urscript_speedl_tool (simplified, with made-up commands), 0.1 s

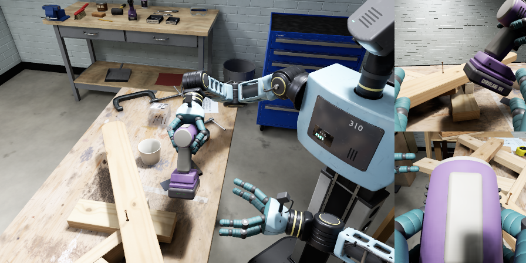R -34 552 635, -13 45 -88, -99 -1 14, 32, tips 19 -22 130, 19 26 130, -19 21 130, -19 -23 130. L 84 604 469, -94 0 33, 33 0 94, 112, tips 19 66 131, 19 -66 131, -19 -66 131, -19 66 131. Camera 1734, 0 62 79, 100 0 0

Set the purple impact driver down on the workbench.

right: speedl(in_tool([-0.138, -0.066, -0.012, -0.04, -0.69, 0.08]), a=5)
right: rq_move(216)
right: set_thumb([0.000, 0.000, 0.000])
right: set_index([0.000, 0.000, 0.000])
right: set_middle([0.000, 0.000, 0.000])
right: set_ring([0.000, 0.000, 0.000])
left: speedl(in_tool([0.000, 0.000, 0.000, 0.00, 0.00, 0.00]), a=5)
left: rq_move(0)
left: set_thumb([0.000, 0.000, 0.000])
left: set_index([0.000, 0.000, 0.000])
left: set_middle([0.000, 0.000, 0.000])
left: set_ring([0.000, 0.000, 0.000])
